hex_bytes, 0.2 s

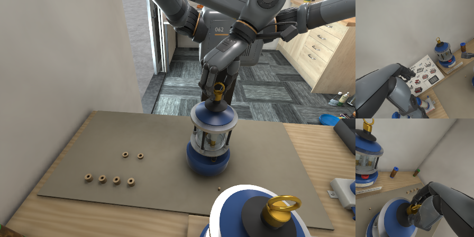R 102 258 396, 0 100 0, -91 -1 -41, 17, tips 15 29 123, 25 66 124, 6 58 124, -14 43 56. L 407 61 380, 0 100 1, 8 -1 100, 96, tips 17 13 122, 29 -106 123, 6 -107 125, -18 -107 121. Base. Camera 562, -1 66 75, 100 2 0

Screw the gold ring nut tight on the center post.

7FA800804800800800C8E8097EB80180181A8008008177FD800800800800800800800800800000800800800800800800800800800800800800800800800
